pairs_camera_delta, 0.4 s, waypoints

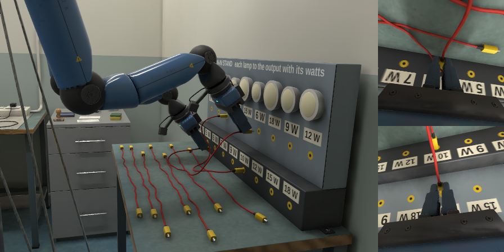R 154 1 979, 54 78 33, -28 -20 94, 11. L 47 67 1224, 54 78 31, -26 -20 94, 11. Base. Camera 361, 3 -98 -20

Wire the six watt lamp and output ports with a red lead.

R: position x=+25 y=+0 z=+7 rotation rx=+0.0 ry=+0.0 rz=+0.1 grip=-11 | L: position x=+25 y=-1 z=+7 rotation rx=-0.2 ry=+0.1 rz=+0.2 grip=-11 | base forward=+0 left=+0 turn_left=+0.0
